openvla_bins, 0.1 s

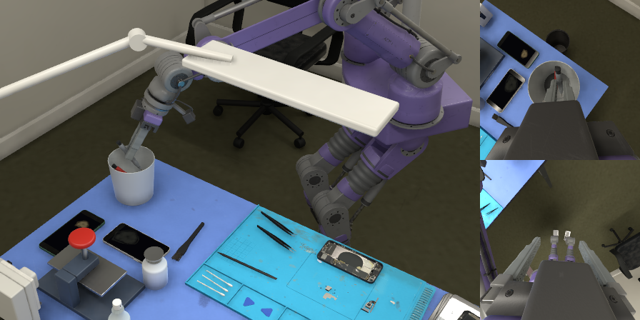R 5 -426 1491, -4 79 61, -21 -61 77, 80. L -261 -19 1413, -49 73 48, -15 -61 78, 11. Camera 1730, 4 -79 -61

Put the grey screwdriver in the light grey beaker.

128 128 128 128 128 128 255 128 134 132 128 128 128 0
